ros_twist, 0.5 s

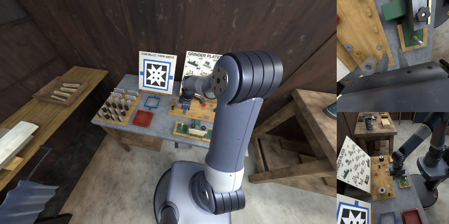R 466 164 115, -1 0 -100, -100 -2 1, 28. Base. Camera 12 170 703, 57 13 -81, 22 -97 0

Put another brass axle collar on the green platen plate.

twist: {linear: {x: 0.230, y: 0.005, z: -0.048}, angular: {x: 0.00, y: 0.00, z: 0.57}}
gripper: {position: 0.028}
cmd_vel: {linear: {x: 0.000, y: 0.000}, angular: {z: 0.000}}
